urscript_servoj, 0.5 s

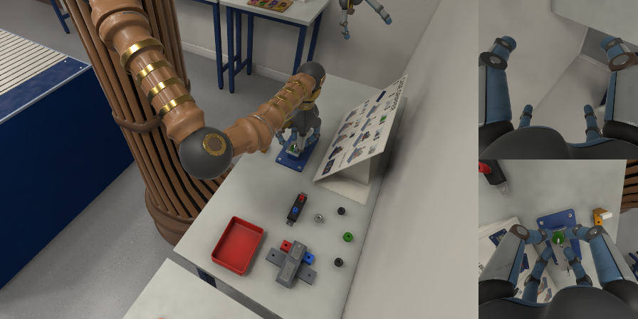R joints 33 62 -103 110 59 -88 -36, 541 -19 99, 0 0 -100, -43 90 0, 40, tips 0 -30 179, 32 0 180, 0 30 179, -30 0 179. L joints 86 76 -95 133 31 -94 95, 612 536 357, 52 49 -70, -40 -59 -70, 195, tips 0 110 179, 110 0 179, 0 -110 179, -110 0 179. Torso joints 505. Base. Camera 654 -721 845, -27 57 -78, 90 43 0
servoj([0.5823, 1.0790, -1.7893, 1.9150, 1.0307, -1.5430, -0.6232]) # right
rq_move(203) # right
set_thumb([0.000, -0.030, 0.179]) # right
set_index([0.032, 0.000, 0.180]) # right
set_middle([0.000, 0.030, 0.179]) # right
set_ring([-0.030, 0.000, 0.179]) # right
servoj([1.5045, 1.3319, -1.6512, 2.3292, 0.5412, -1.6442, 1.6521]) # left
rq_move(0) # left
set_thumb([0.000, 0.110, 0.179]) # left
set_index([0.110, 0.000, 0.179]) # left
set_middle([0.000, -0.110, 0.179]) # left
set_ring([-0.110, 0.000, 0.179]) # left
set_torso([0.505])
set_base([0.000, 0.000, 0.0000])

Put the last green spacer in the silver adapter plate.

servoj([0.8037, 1.0759, -1.7823, 1.9749, 1.0165, -1.5430, -0.4875]) # right
rq_move(202) # right
set_index([0.030, 0.000, 0.179]) # right
set_middle([0.000, 0.031, 0.179]) # right
set_ring([-0.029, 0.000, 0.178]) # right
set_base([0.000, 0.000, 0.0004])
